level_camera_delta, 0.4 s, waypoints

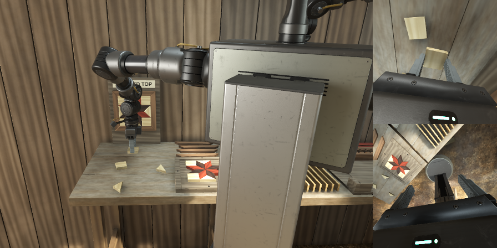R 368 201 924, 0 100 0, 89 0 -46, 110. L -251 581 1206, 0 100 1, -5 -1 100, 48. Base. Camera 654, 1 35 94, 100 -2 0

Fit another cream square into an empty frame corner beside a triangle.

R501500500500500500500 L635494438500500500491 B500500500
